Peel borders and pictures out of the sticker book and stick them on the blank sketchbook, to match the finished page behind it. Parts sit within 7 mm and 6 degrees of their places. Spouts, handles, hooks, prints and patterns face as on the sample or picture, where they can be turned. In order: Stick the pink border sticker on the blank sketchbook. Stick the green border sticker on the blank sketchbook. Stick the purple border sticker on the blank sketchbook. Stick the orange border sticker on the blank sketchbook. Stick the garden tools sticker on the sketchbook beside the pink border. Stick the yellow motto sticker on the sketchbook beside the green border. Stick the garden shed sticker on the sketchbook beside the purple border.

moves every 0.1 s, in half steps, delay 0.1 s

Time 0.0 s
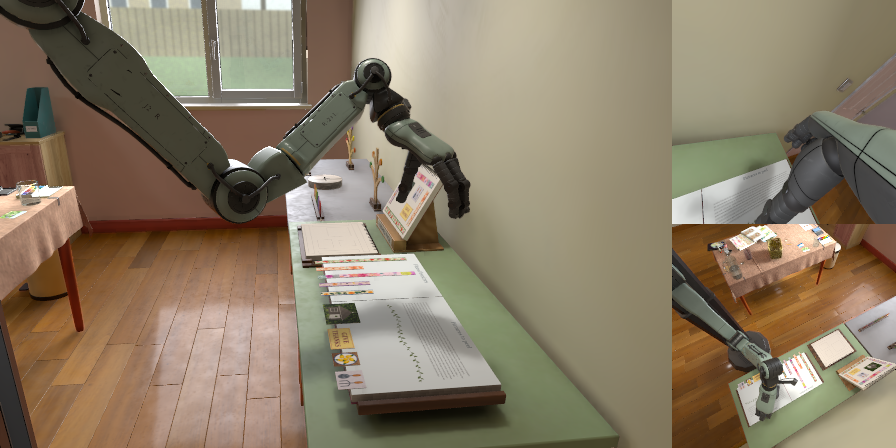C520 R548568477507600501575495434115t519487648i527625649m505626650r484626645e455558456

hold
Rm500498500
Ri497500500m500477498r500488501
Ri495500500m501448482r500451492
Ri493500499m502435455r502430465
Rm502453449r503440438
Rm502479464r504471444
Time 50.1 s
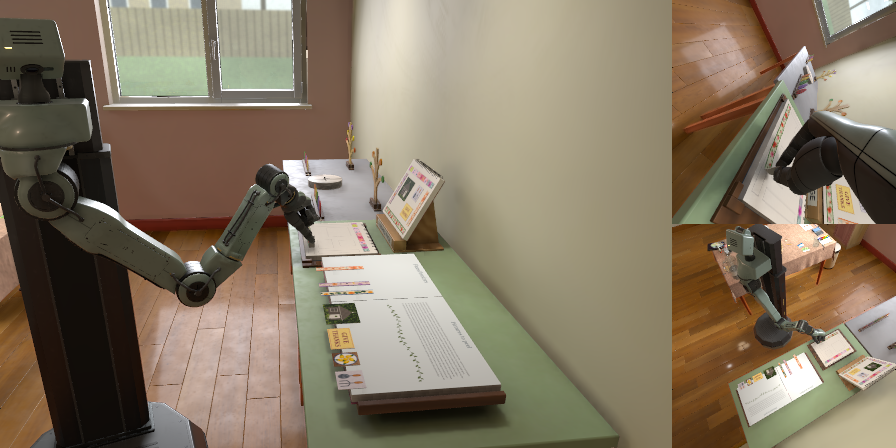C520 R482632590549587501497500600000t520548648i522563650m508554576r486552567e408644534

hold
hold
hold
R499502499497500500500t503507498i501495498
R499504499493500498500t503505499i501496499r500499501
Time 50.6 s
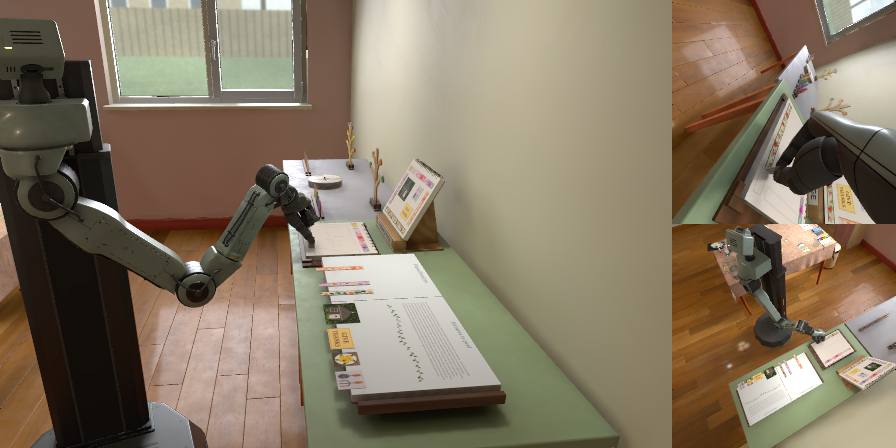C520 R482633590549587500497501600000t520548648i522563650m508554576r486552567e408644534

R499508499490500498500t502504499i500497499m500500502r501499502
R499510499490500498500t501503499i500497499m500500503r501499503
R500518500489500500500t501502499i500498499m500499504r500499504
R501524501486500500500t502501499m500499504r500499504
R501528504484500498500m500499504r500499503
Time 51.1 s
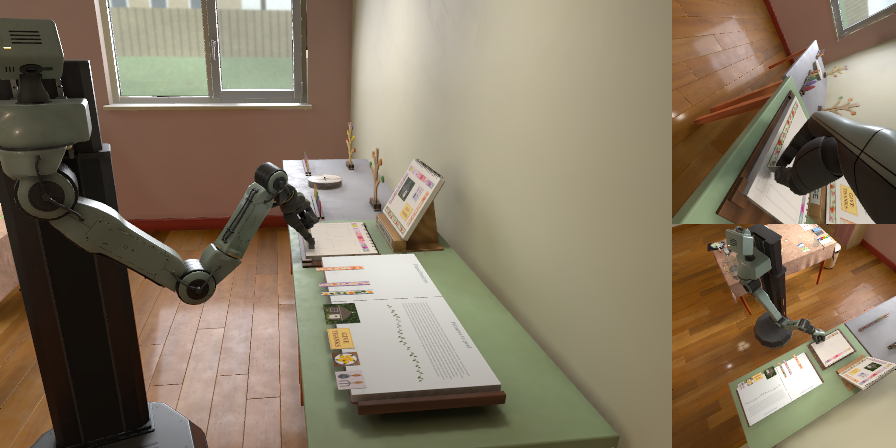C520 R481634590551585492497511599000t517550647i522566650m508553580r486550571e407643537

R500528506486502500500t503499501m500500503r500499503
R501524501490502501500m500500503
R503518497r500499502
Rt504496502
Rm500500501r500500501
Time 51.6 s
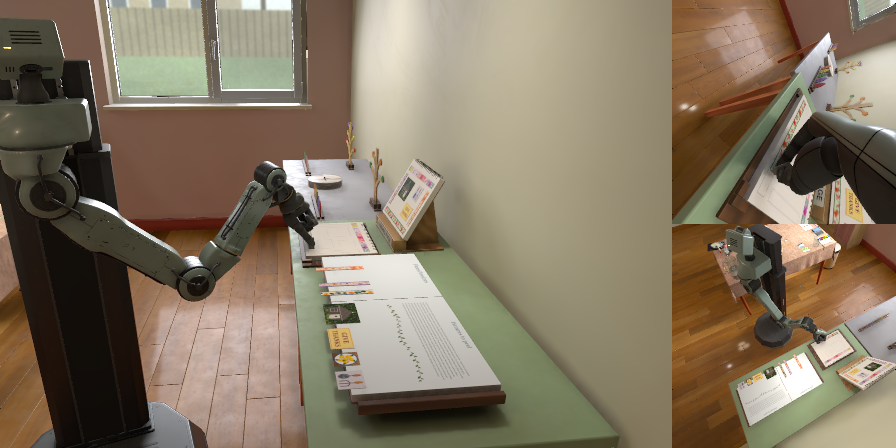C520 R481636591552584487498517599000t516551647i522566651m508552584r486549575e406643540

Rt503498501i500497499
R503514492t501500500i500499500
R505514490t500501500i500501500m500500499r500500499
R506514489t500500499
R505516487t500499500i500501500
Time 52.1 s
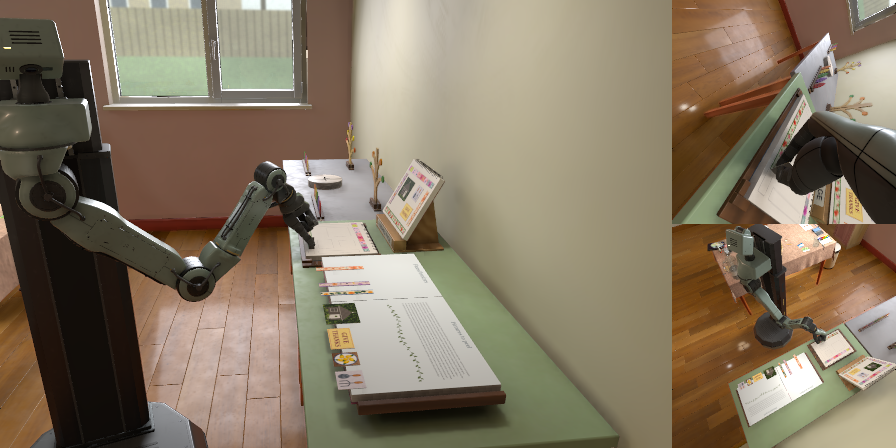C520 R481636590552584487498517599000t516551647i522568651m508552584r486549575e406643539

Rt500498500i500501500
R505516490t500496500i500503499
R506516489t501489501i499506499m500500502r500500502
R505516487t503482502i499510499m500500503r500499503
Rt504478502i498513499r500499504
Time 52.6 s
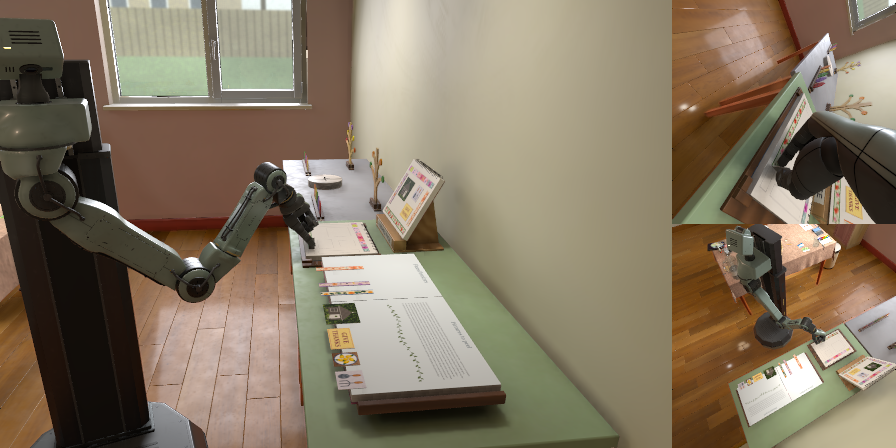C520 R481636589552584487498517599000t516544647i521573650m508552585r486549575e406644539

R505514490t504481501i498513499m500500503r500500503
R503512489t503485500i498513501r500500502
R502512487t501490500i498513502m500500502
R503512489t499504500i499505502r500500501
R505512485t498508500i499502502
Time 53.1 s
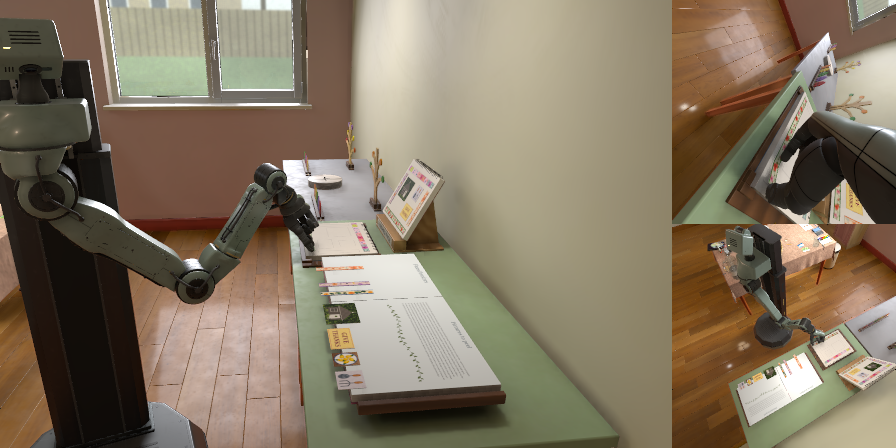C520 R482636587552584487498516599025t521523648i520583648m508552589r486548579e406644537

R506510480
R506510475t499504500i500499501
R505510470i501496500
R505510470
R506508472i501494500
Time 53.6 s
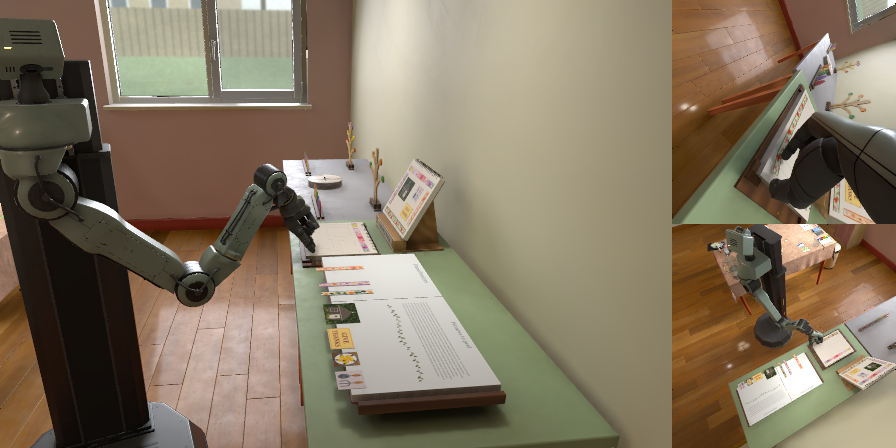C520 R482636582552584488498516599020t519531648i519588650m508552589r486548580e407645534

R506508475t501501500i501495499
R506510486t501505499i502488498m500500498r500500498
R500510503t501508498i501491498m500500496r500500496
R498508516t500508499i501491499
R496508525t500506499i501493499m500500496r500500496
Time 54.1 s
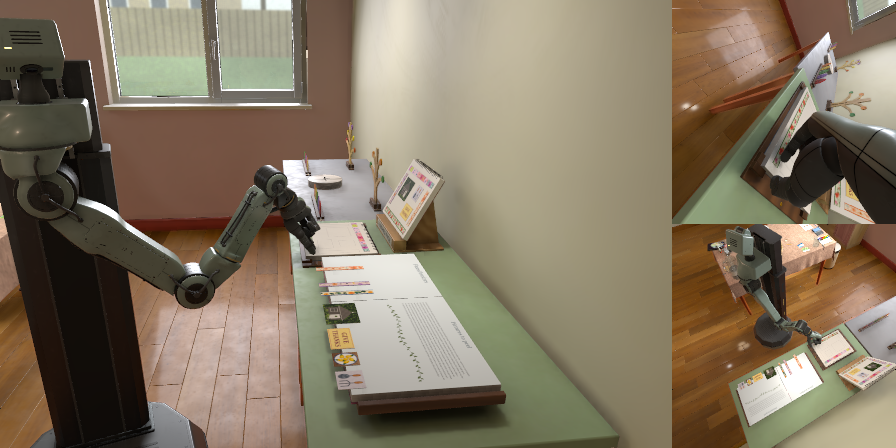C520 R483636580552584487498517599010t520537647i520580649m508553586r486549577e407645533

R496506537t500504499i500496499m500500496r500500497
R494504547t500492502i499508503m499499504r500500504
R493504556t499491502i498511503m499498505
R493504559i498513504
R493506565i498512502m500501502
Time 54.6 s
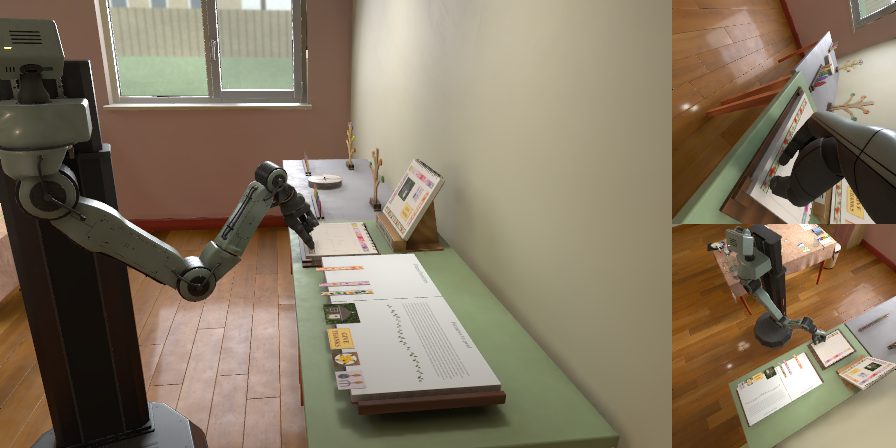C520 R481636591552584486498518598010t520533648i521574649m508551588r486548579e406643539

R491506569i498513502
R489508573i498512502
R491508575m500501501
R491508575i498511502
R491510575
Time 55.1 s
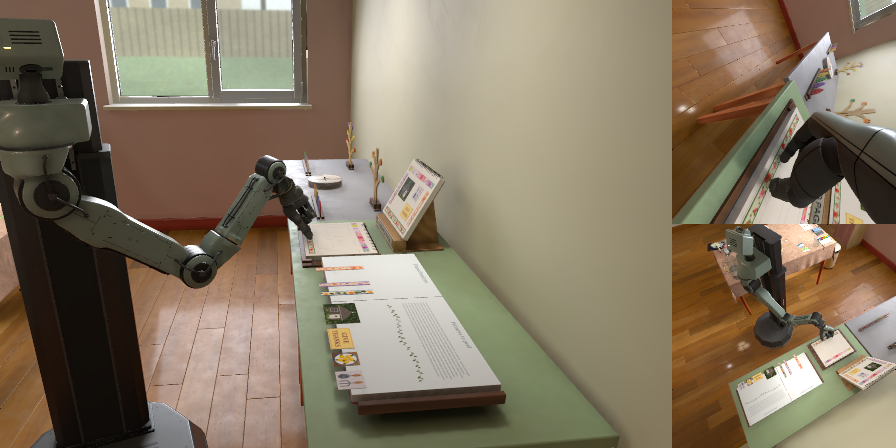C520 R478636612552584486499518598016t519532649i520581650m508552589r486549579e404638552

R491510572i499509501
R491510566
R493510562
R491510558i499508500
R494510549
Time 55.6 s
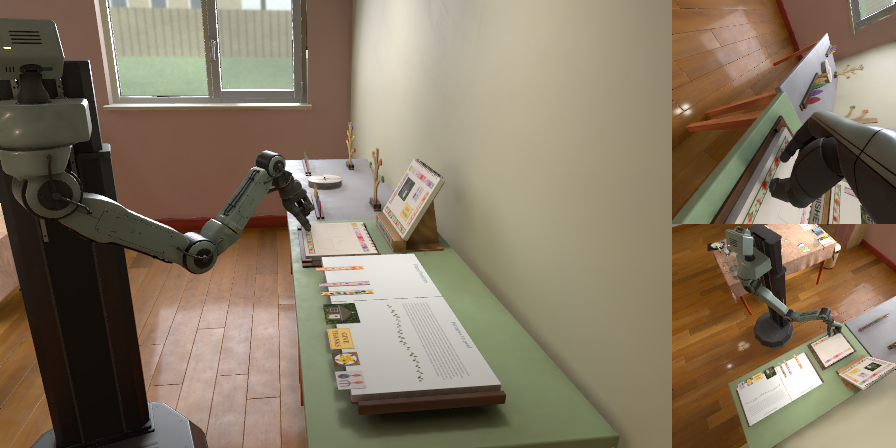C520 R476636628552584486499518598016t519532649i520581650m508553590r486549579e403633559

R495510541
R497508523i499507501
R498508510
hold
Ri499506501
R502504496501500501500
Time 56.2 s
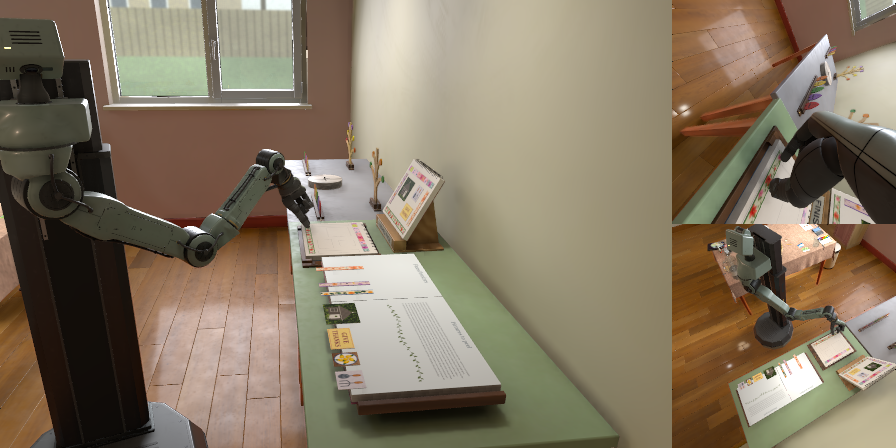C520 R475636635552584486498517598017t519532649i520582650m508553590r486549579e402630563

R502476470507502502500i499505501
R503444442514506503500
R504428422521510502500i500496500
R504438417524512502500i501494499
R504464419524512502500
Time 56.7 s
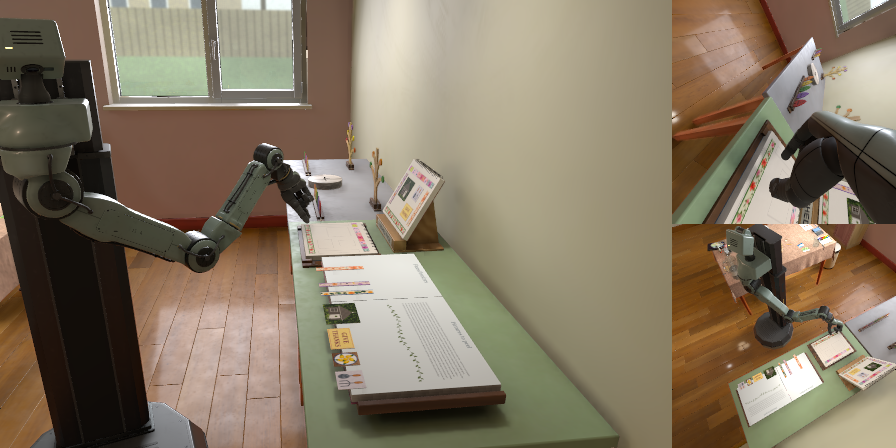C520 R476624622550586494503505600018t519532649i519585651m508553590r486549579e406634555

R505486424525512504500
R504496425525512504500
R501496425527512502500i500499500
R499498426528512504500
R499498429528514504500
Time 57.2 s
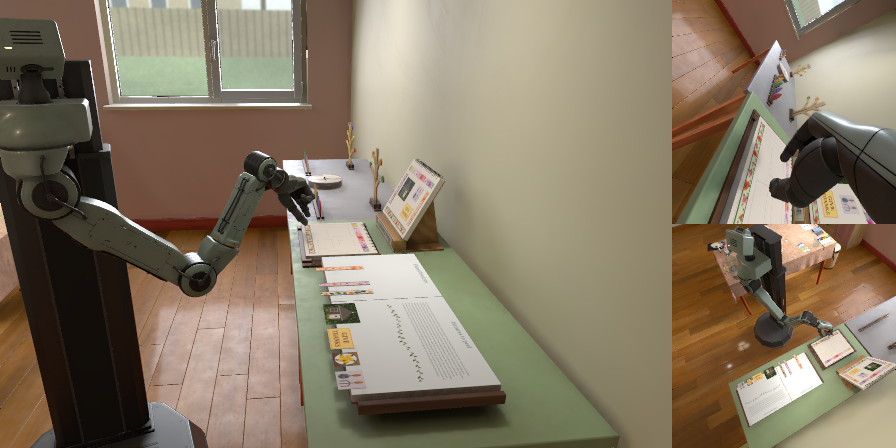C520 R476621602549587511514480597016t519531649i520581650m508553590r486549579e405645538

R499498429530514502500
R499500429530514502500
R499500429530514502500
R498498431531514504500
R498500431531514504500
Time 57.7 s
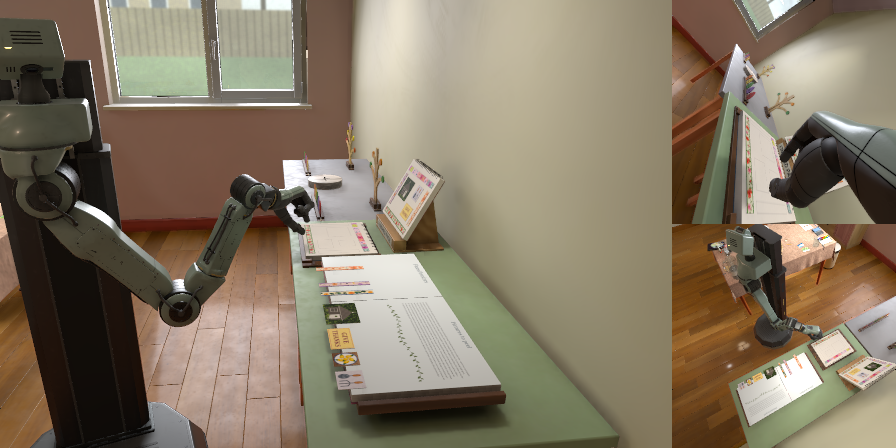C520 R476620583549582529527454584016t519532649i520581650m508553590r486549579e397657521

R498502431531514501500
R498502433531514501500
R499500435531516504500
R500502434531516504500
R499502432532514502500
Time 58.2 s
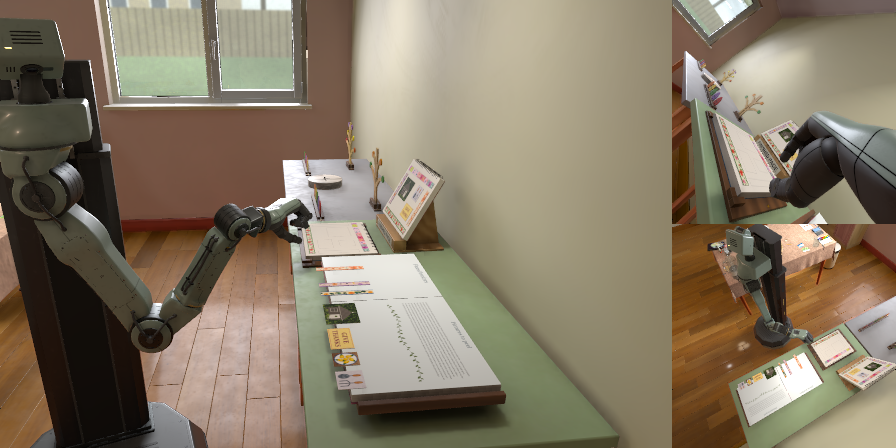C520 R476620567551573545538434565016t519532649i520581650m508553590r486549579e386664510

R500502434532514502500
R502502435530514502500
R502504435530514502500
R502504435531514501500
R505502435530514502500
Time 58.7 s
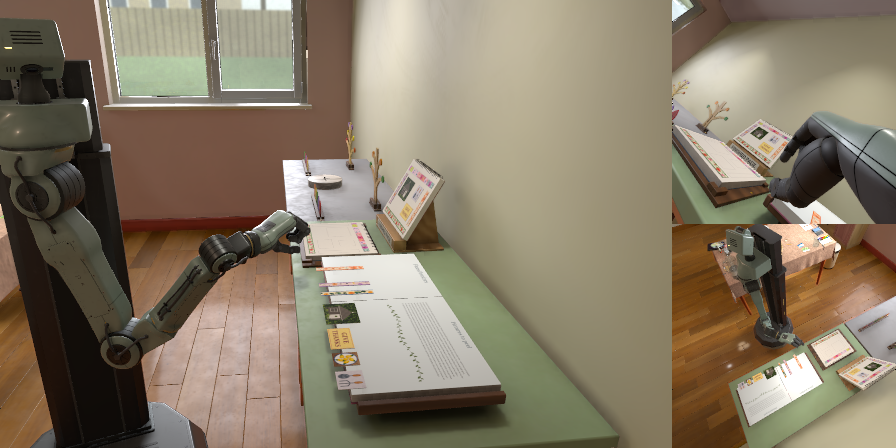C520 R477619547557558559548419533016t519532649i520581650m508553590r486549579e369671502

R506502437530514502500
R509504437530514502500
R509506437527514502500
R509502437525514501500
R512506437527512502500
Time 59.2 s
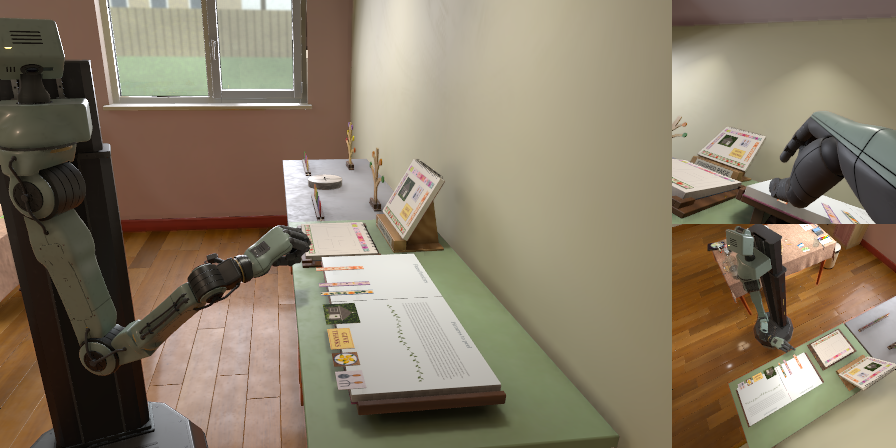C520 R479619532563543565552415506016t519532649i520581650m508553590r486549579e361672500

R516520433525512504500
R519536430524512502500
R520548434521510502500
R519548444517508500500
R511532468511506500500
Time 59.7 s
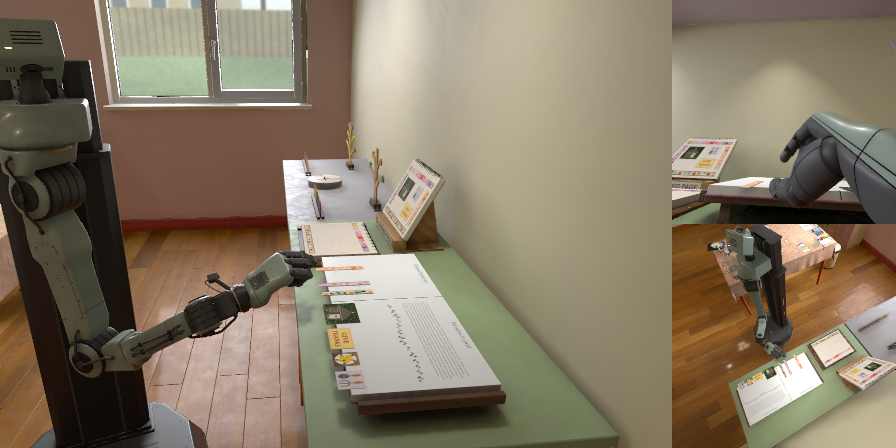C520 R484627512569528566553418479016t519532649i520581650m508553590r486549579e355673499

R505512490
hold
hold
R507500502t500502500i500499500
R517502503t500505500i500496500
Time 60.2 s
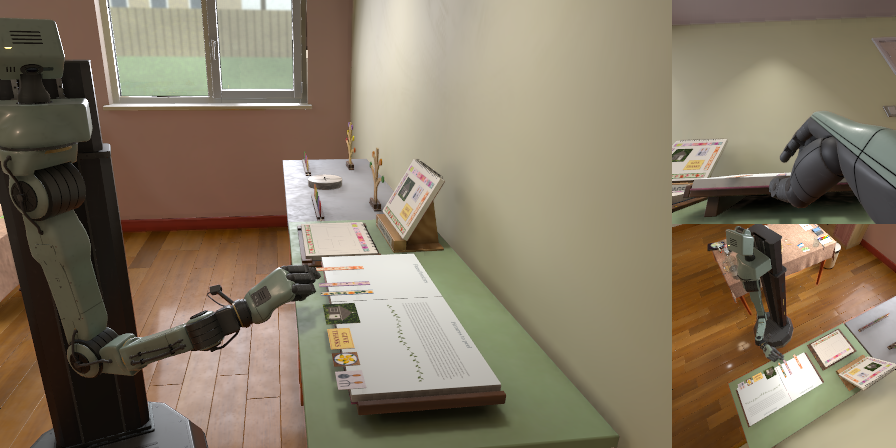C520 R485630509571526566553419476016t519532649i520581650m508553590r486549579e355673499

R523504503
R525506504t500505500i500496500
R524504502t500504500i500495500
R518502502t500504500
R511502500t500504500i501495500
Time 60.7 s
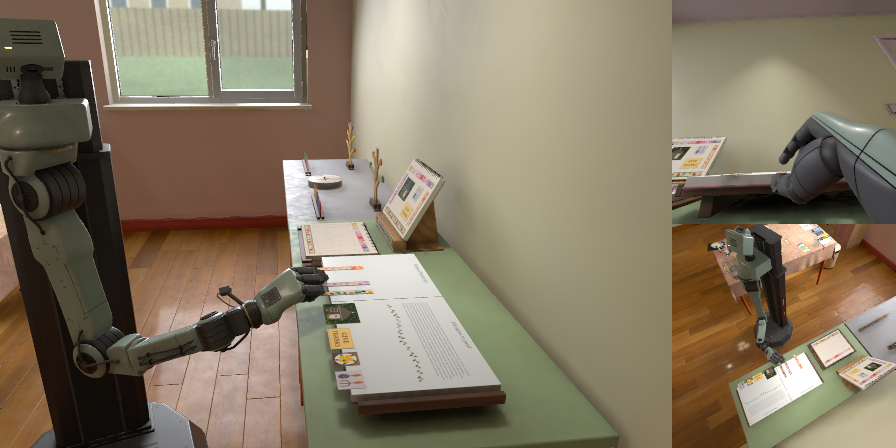C520 R491631510570526566553419476007t519538649i521576650m508553590r486549579e359672498

R503500500t500504500i501495500
Rt500504500i501495500
Rt500504500i500495500
Rt500504500i500495500
Rt500504500i501495500
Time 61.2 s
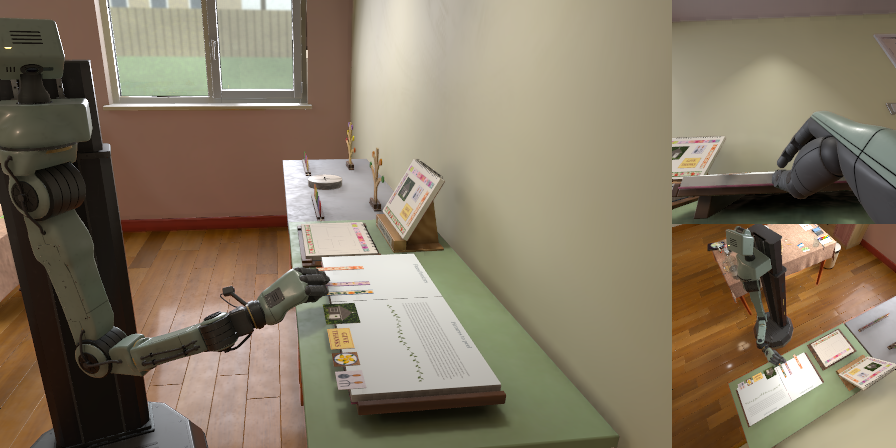C520 R492631510571526566553419476000t520544649i522568650m508553590r486549579e360672498

Rt500505500i501495500
Rt500503500i500498500
Rt500504498i500495498m500500499
Rt500507497i501492497m500500496r500500497
R501498501499500501500t501509496i502490496r500500496
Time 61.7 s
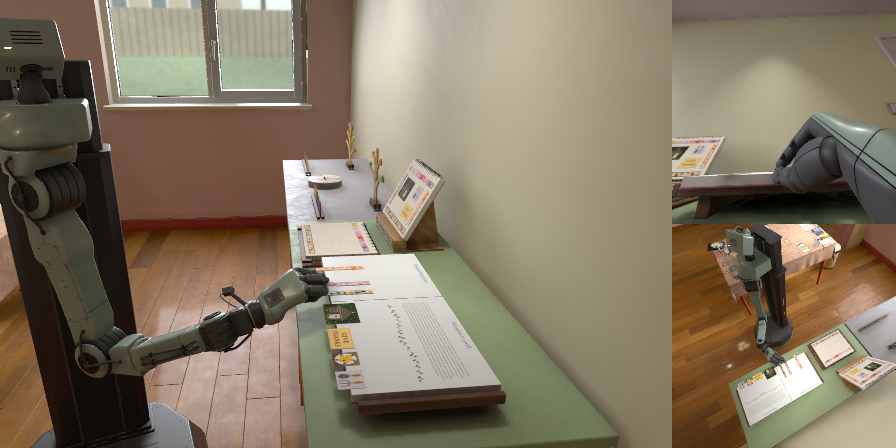C520 R492631510571526566553419476000t520546649i522566651m508553589r486549579e360672498

R503490500497500511500t501510497m500500496
R507482502497498523500m500500496r500500497
R510474502496500528500i502490497m500500496r500500497
R513468502496500531500t500507498i501491497m500500496r500500497
R521460502496500531500t500508498i501490497m500500496r500501497
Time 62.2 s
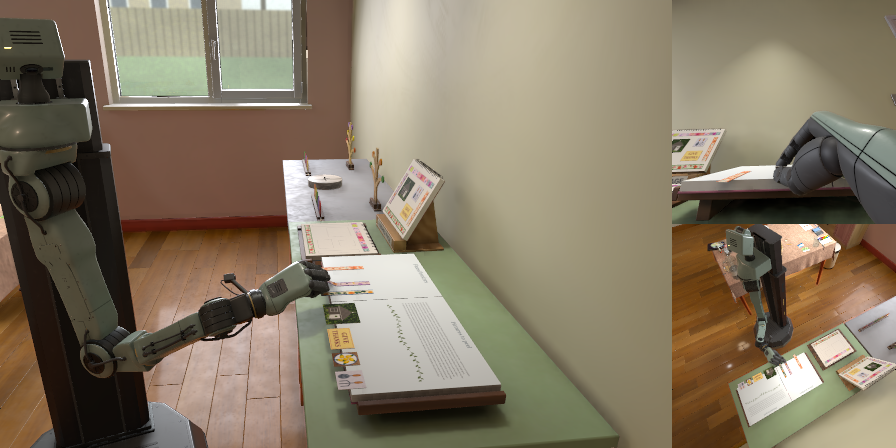C520 R494627510565540565566428478000t520549648i523564650m508553582r486549574e368670496

R530454502496500531500t500508497m500500496r500501497
R537446504496502534500m500500497r500501497
R542440504496502534500m500501497r500501497
R544438503496500531500
R542440504495500530500
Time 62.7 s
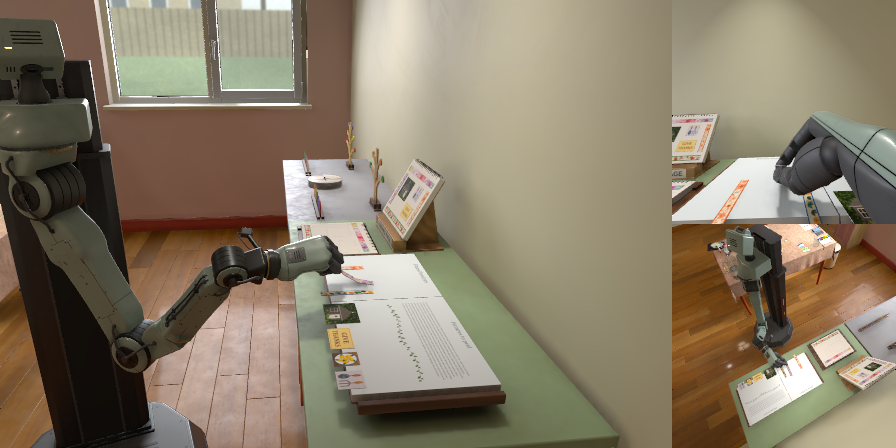C520 R501616511551558564583448480000t520548648i522563650m508553577r486550569e389662492

R538446505496500525500r500502499
R531458504497500520500
R518476502497500511500t500507498i501492497r500501499
Rt500506498i501493497
Rt500503499i501496498m500500501r500499501
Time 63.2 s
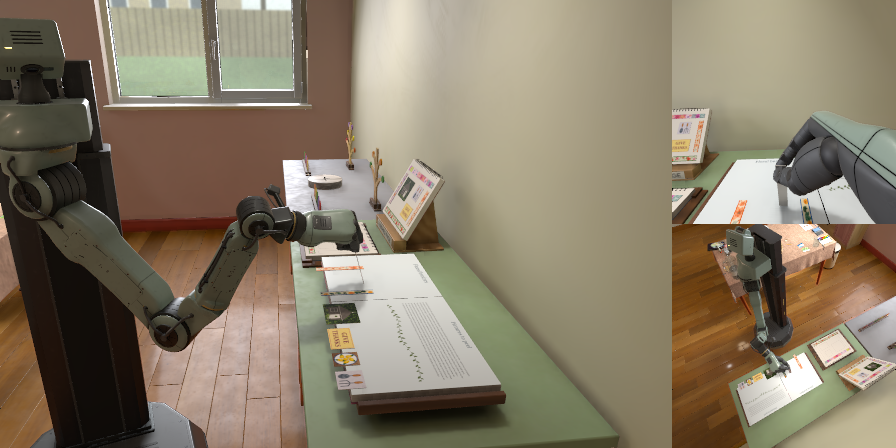C520 R510604512537569562592467481000t520548648i522563650m508554576r486552568e411646489

Ri501497499m500500502r500499502
R498498504m500499503r500499503
R498484530m500499503
R497472558
R495468579500498500500
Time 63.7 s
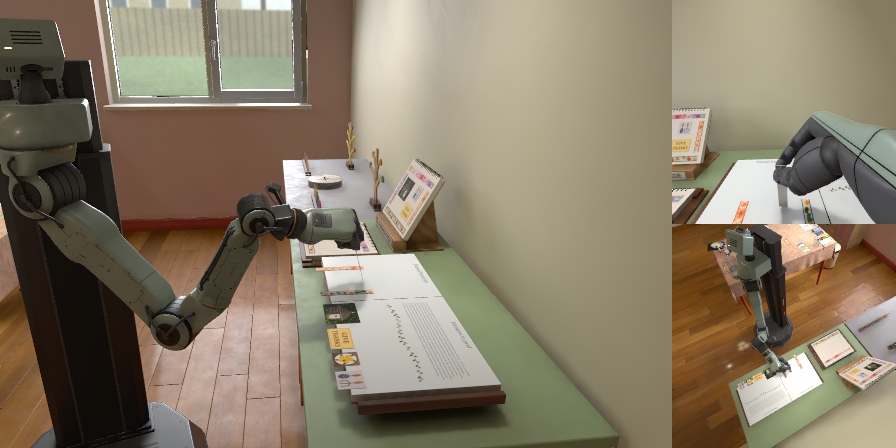C520 R510602516538569562592466481000t520548648i523564650m508553579r486551570e413645493

R493472586
R493484589500498500500i500495498r500499501
R493496592
R493500595501498499500
R493502597i501496499m500500501
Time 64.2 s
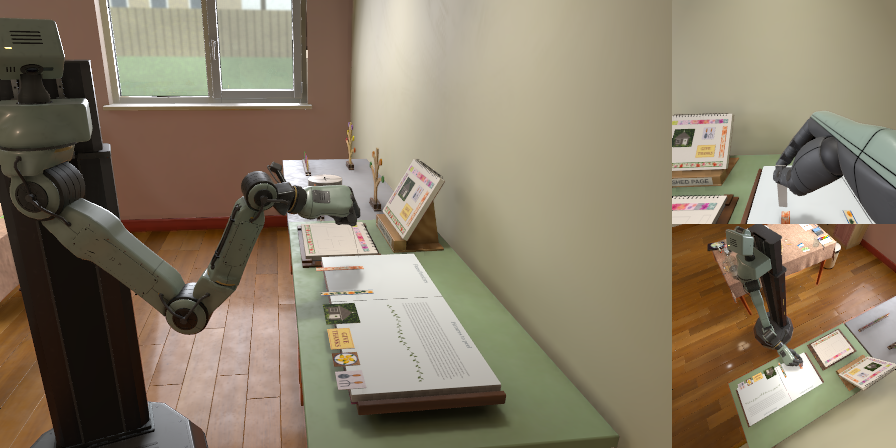C520 R508597538537569562593466482000t520548648i522564650m508553580r486550571e415644504

R493502600500498500500
R493502603499498499500
R493502606
R493502606500498500500
R493502606501496499500
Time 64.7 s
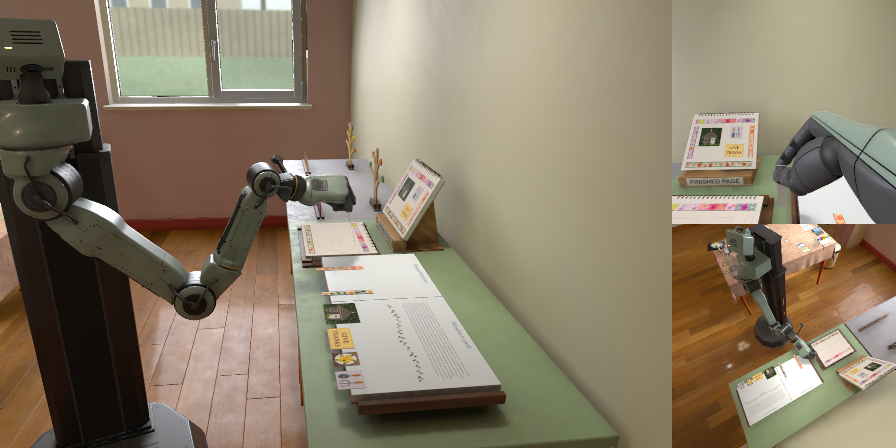C520 R506598569536569563593466484000t520548648i523564650m508553581r486550571e413644524

R493504603
R491504602
R493504600500498500500
R493504597
R493504595501498499500
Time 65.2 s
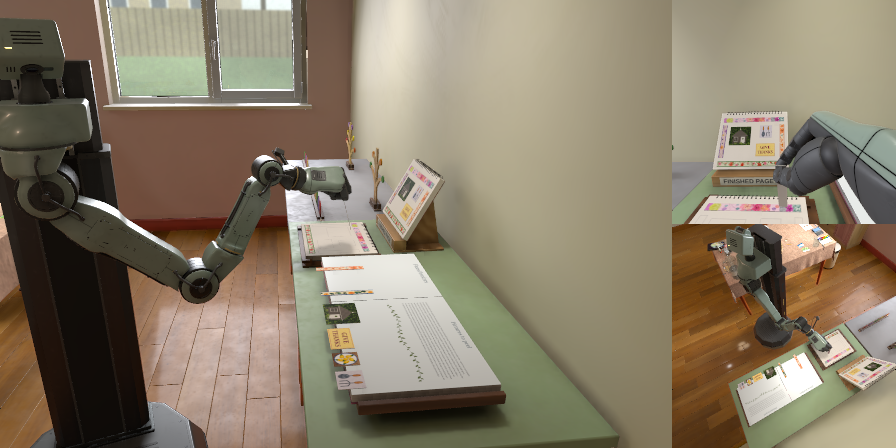C520 R504599598535569564593466486000t520548648i523564650m508553581r486550571e409641539

R493504592t500505499i501494498m500500499
R493506586i501493498m500501498r500501499
R495506579500498500500t500507498i501492497m500501497r500501498
R496506575i501491497m500501497r500501497
R495510571t500509497i501490496m500500497
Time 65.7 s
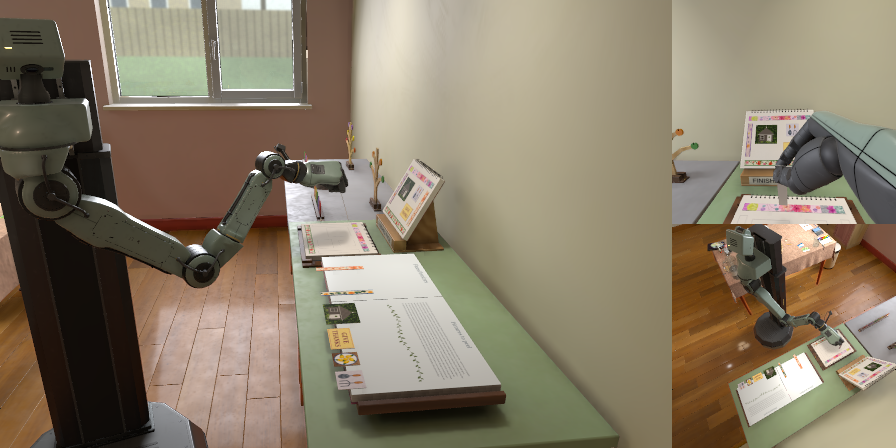C520 R502600620534569564593466488000t520548648i523564650m508554579r486551570e407637549

R494516566r500501498
R495522562501498499500
R498530557t500508497i501492497
R497534547i502490497
R493534534t500507498i501492497
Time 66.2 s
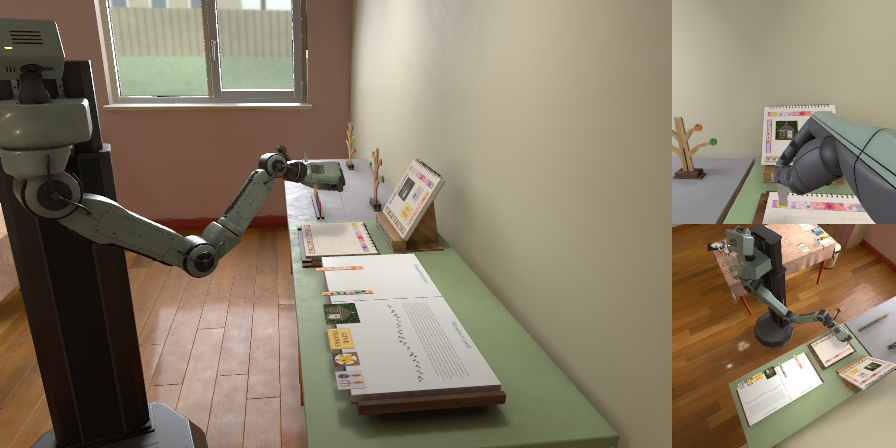C520 R501606638533568565593465489000t520549648i522564650m508554576r486552568e404634557

R484534518500500500500t500506499i501493498
R476536504499500501500t500503500i500496499m500500501r500500501
R472536496498500504500t500503499m500500502r500499502
R469540493498500507500m500500503r500499503
R473544495498500516500m500499503
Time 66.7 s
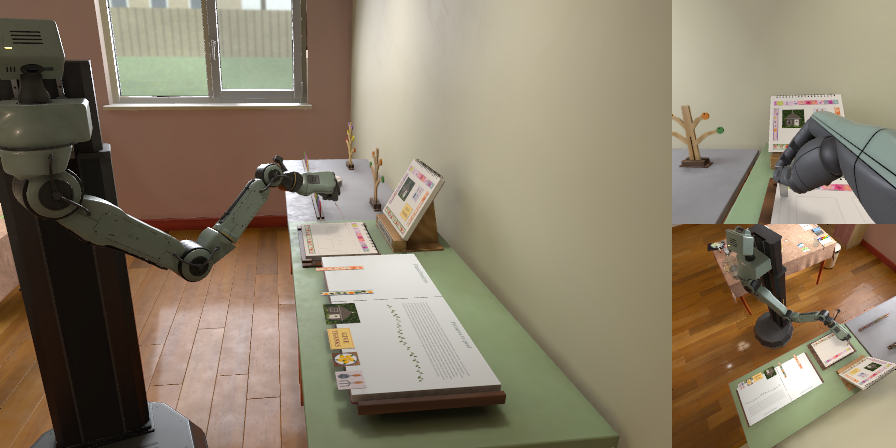C520 R495617642532570564594467489000t519548649i522564650m508554577r486551569e398640556

R480544497495500521500
R490524498495500515500t501505498i501496498r500499501
R497506500t501504499m500500501
hold
hold
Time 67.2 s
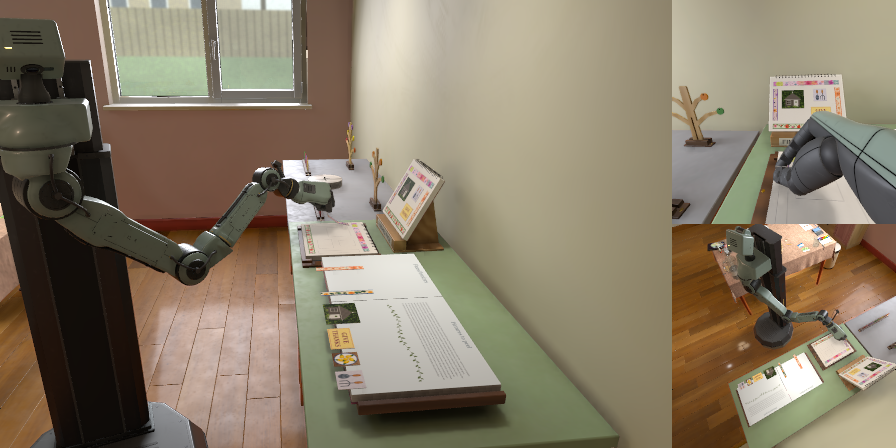C520 R491624642524574562597478490000t520548648i522564650m508553580r486550571e397640556

hold
hold
R503506500498498510500
R503514500497498523500
R504516499496498525500
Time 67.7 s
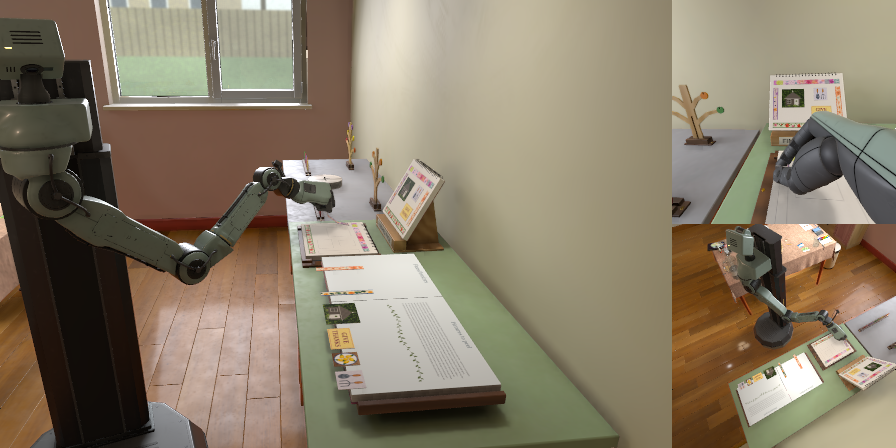C520 R491625641520576562598483490000t520548648i522564650m508553581r486550571e400637557

R503516500495498524500
R500518500494500517500
R500518500497500511500
R499518499498500507500
R499514499498500504500
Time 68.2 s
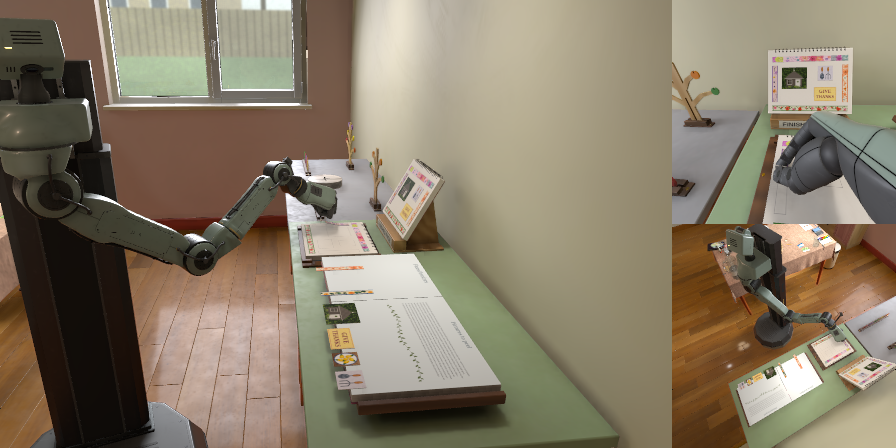C520 R491630641506580559600499491000t520548648i522564650m508553581r486550571e403633558

hold
hold
hold
hold
R500504500500500503500i500496499r500500501
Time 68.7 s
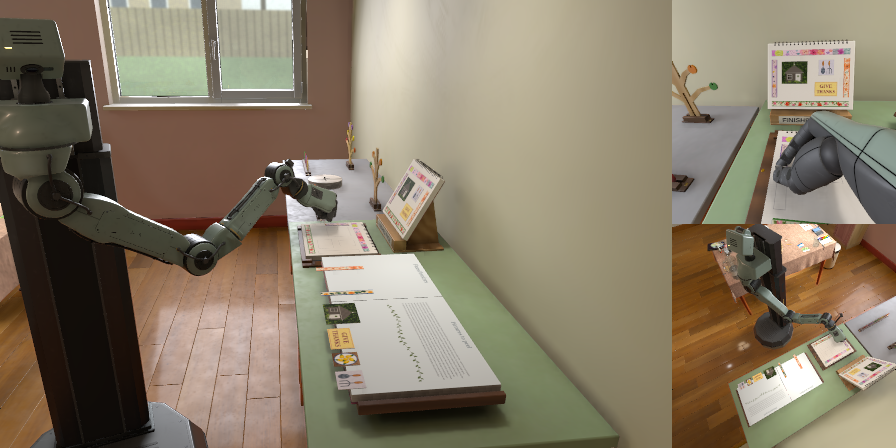C520 R491632641505581559600500491000t520548649i522564650m508553581r486550571e403633558

R500510500498500507500t499503499i500497499m500500501
R501514499498500510500t500503499
R501518499497500511500r500500501
R500526500495500513500
R501532501497500514500t498501499m500500501
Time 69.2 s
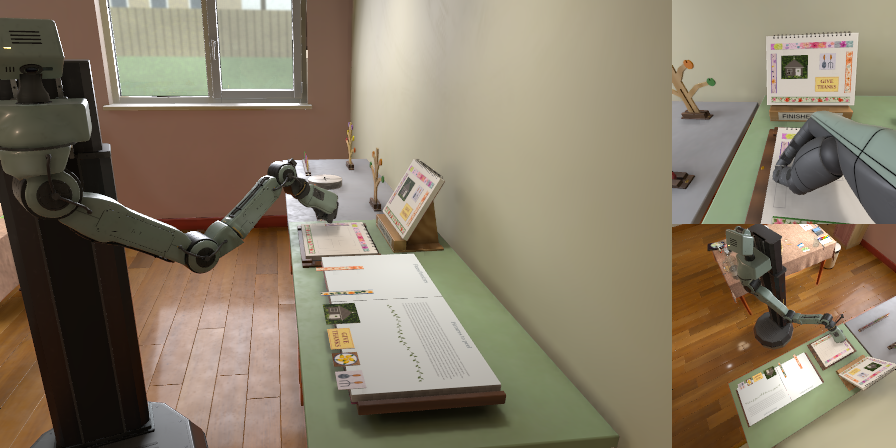C520 R491633641500581558599506491000t521548648i522564650m508553581r486550572e405631558

R504536502495500515500t496500500r500500501
R507536502495500515500m500500502
R504532502494500511500i501496499r500499502
R500528503t495499500m500500502
Ri501496499
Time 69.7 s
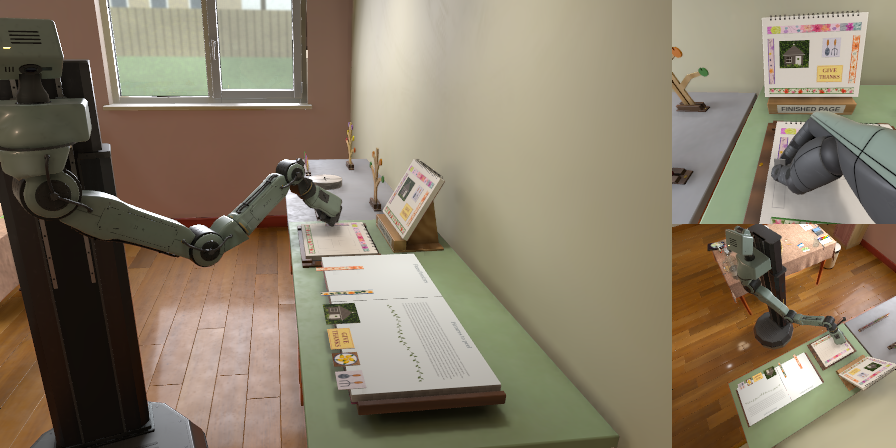C520 R492635641492582557598516491000t525551647i522566651m508553583r486550574e409627559

Rt494497501r500500501
Rt496498501i500497499
R493516501t499499501i500499500
R490516501t501500500i500501500r500500499
R490516501
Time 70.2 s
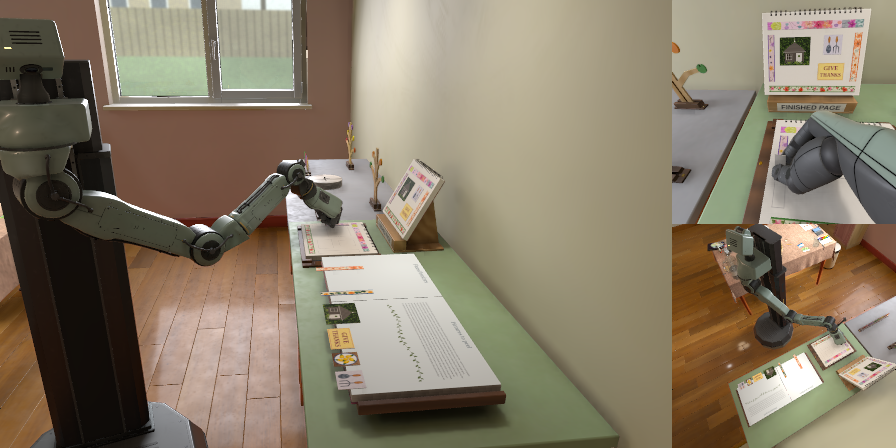C520 R492636641491582556598516491000t524551648i522567651m508553584r486549575e408627559

R490516501t500499500i500501500
Rt500498500i500501500
R491516503t500496500i499503500
R490516501t498489500i498508499m500500501r500500502
R490516501t496482501i497512499m500500503r500500503
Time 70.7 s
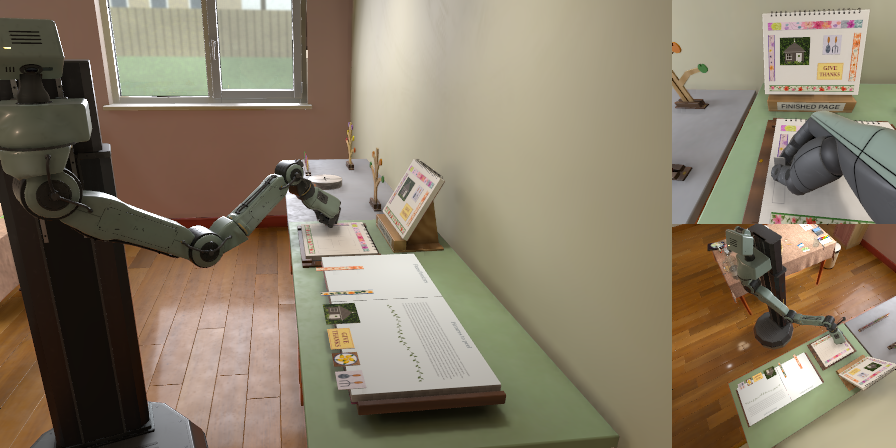C520 R491637641492582556598516491000t525549647i523569651m508553584r486549574e407628559

Rt495478501i497516498m500500504r500500504
R492514500t496479500i496516499
R490512498t499488501i496517501m500500502r500500502
R494512497t500502501
R493512498t501507501i499505503m500500501
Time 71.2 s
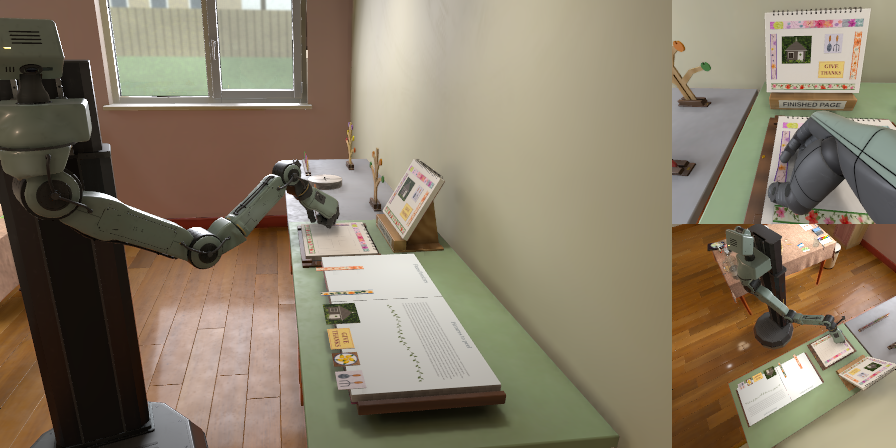C520 R489637642491582556598516492023t519524648i521579647m508553589r486549579e407629559

R489512500t501507500
R484510501i499502502
R480512502i499499501
R476510501t500502500i499499500
R472510499t500506499i499495499m500500498r500500498
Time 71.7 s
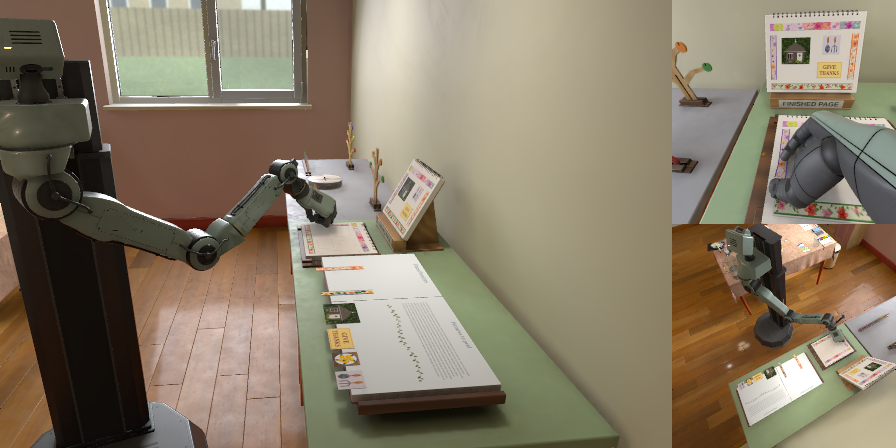C520 R486636641492582556598516491018t520531648i521584650m508553589r486549579e405630559

R473508501t500508499i500493499m500500496r500500496
R476510498t500505499i500490498
R490508498500500503500t500503499i500495499m500500496r500500497
R506506503t500494501i499503501m500500503r500499504
R521506505m500499504
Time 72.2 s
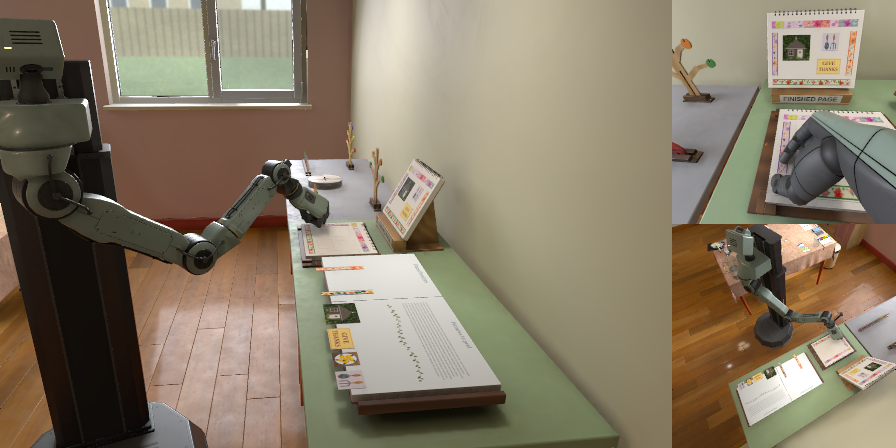C520 R481637641491583556598516491007t520538647i521577649m508553585r486549575e403633559

R534504504i499507502r500500504
R548506504i499507502m500500502
R559506507i499508502
R565506507i498508502
R563508506i498509502
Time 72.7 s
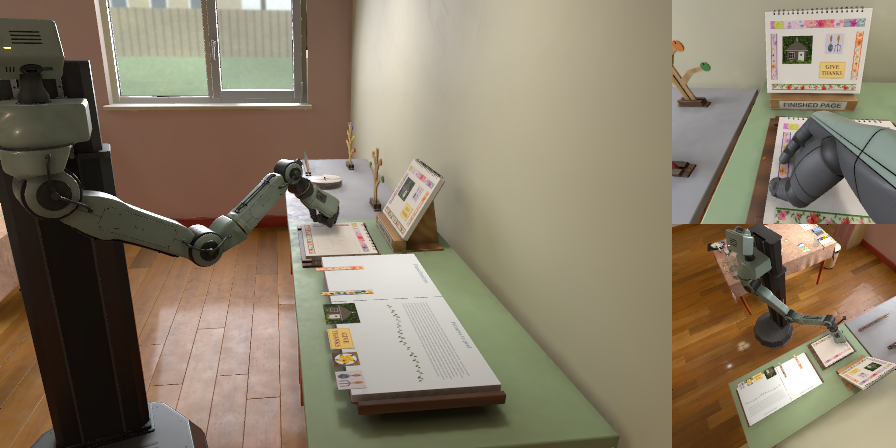C520 R493636643490583556598517491013t520532649i521578650m508552589r486548580e410623560

R556508504
R545508504i498509501
R527510502i498509501
Ri498509501
R503510500i498509501
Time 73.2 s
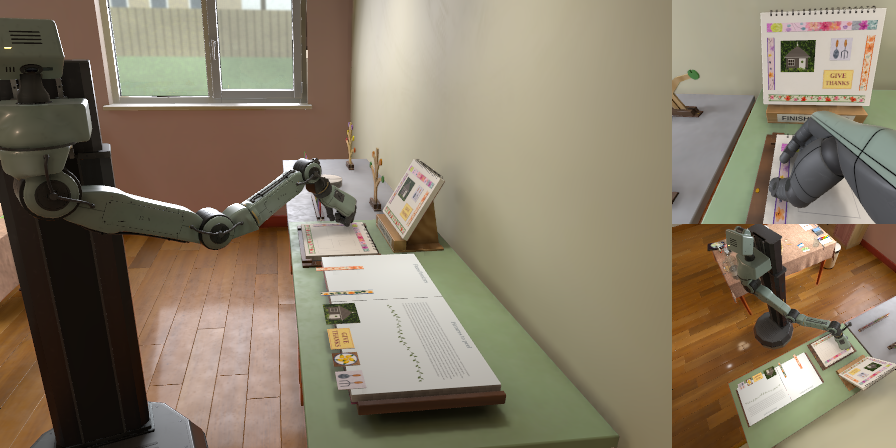C520 R504636644490582556598517492014t520532649i520579650m508552590r486548580e416615561

hold
Ri498509501
R499506496i498509501
R492480477500500497500
R489452456502502490500
